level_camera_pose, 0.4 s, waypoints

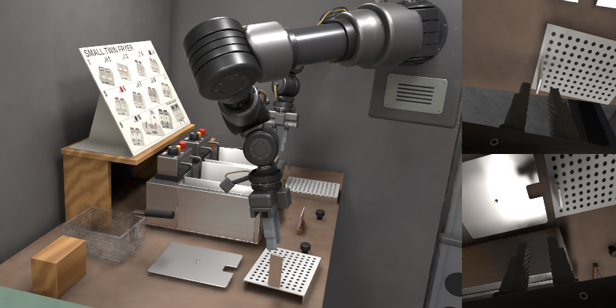R 186 441 1576, -6 98 -20, 96 0 -27, 23. L 119 466 929, 20 98 -8, 36 0 93, 23. Base. Camera 1378, 2 29 96, 100 -6 0
R546610644494598480596500473023 L530616482520598492536500593023 B500500500

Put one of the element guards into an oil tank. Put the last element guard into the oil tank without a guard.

R559616651494598480596500473023 L530616483520598492536500593023
